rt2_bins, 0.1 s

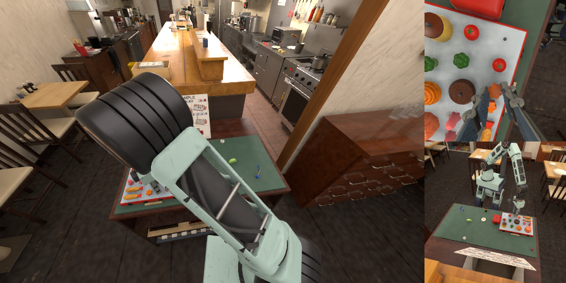R 290 430 79, 0 -1 -100, -72 -69 0, 25. Base. Camera 1 142 707, 70 6 -71, 8 -100 0

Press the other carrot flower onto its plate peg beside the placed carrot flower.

0 128 128 128 128 128 128 255 128 128 128
